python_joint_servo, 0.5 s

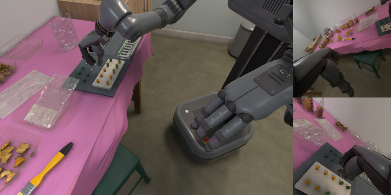R joints 35 19 -32 89 0 -96 70, 647 -169 801, -1 0 -100, 81 -59 0, 13, tips 17 32 124, 25 62 125, 6 62 125, -13 40 66. L joints 10 19 3 144 19 -115 17, 449 274 935, 0 0 -100, -100 0 0, 96, tips 17 13 122, 29 -106 123, 6 -107 125, -18 -107 121. Torso joints 556. Camera 652 367 1206, -24 -58 -78, -93 37 1
right.servo_j([0.603, 0.338, -0.551, 1.561, -0.007, -1.679, 1.227])
right.gripper.move(0.013)
right.move_thumb(0.017, 0.032, 0.124)
right.move_index(0.025, 0.062, 0.125)
right.move_middle(0.006, 0.062, 0.125)
right.move_ring(-0.013, 0.040, 0.066)
left.servo_j([0.182, 0.338, 0.050, 2.510, 0.328, -2.011, 0.300])
left.gripper.move(0.096)
left.move_thumb(0.017, 0.013, 0.122)
left.move_index(0.029, -0.106, 0.123)
left.move_middle(0.006, -0.107, 0.125)
left.move_ring(-0.018, -0.107, 0.121)
torso.move(0.556)

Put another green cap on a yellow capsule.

right.servo_j([0.695, 0.359, -0.520, 1.315, 0.043, -1.496, 1.183])
right.gripper.move(0.014)
right.move_thumb(0.017, 0.031, 0.124)
